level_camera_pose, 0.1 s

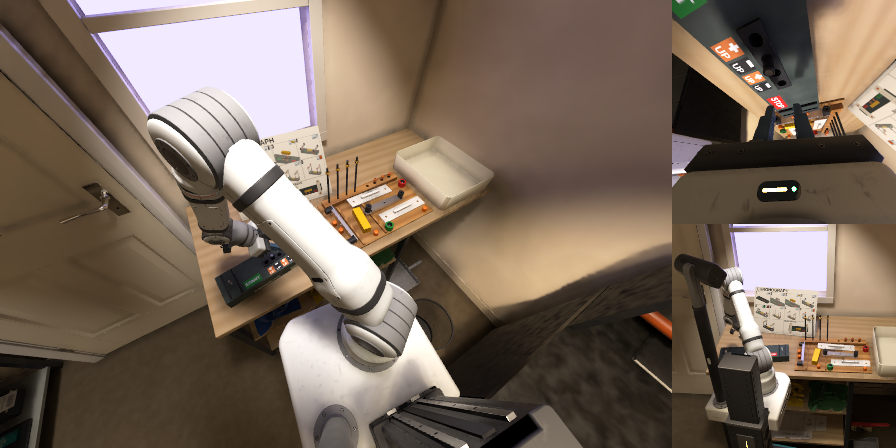R -192 667 403, 55 79 28, -37 -7 93, 25. Base. Head -23 54. Camera 776, 0 81 59, 100 0 0
R452667351555579528463493593025 B500500500 E500500

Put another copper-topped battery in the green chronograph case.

R463666357546585525472487595025
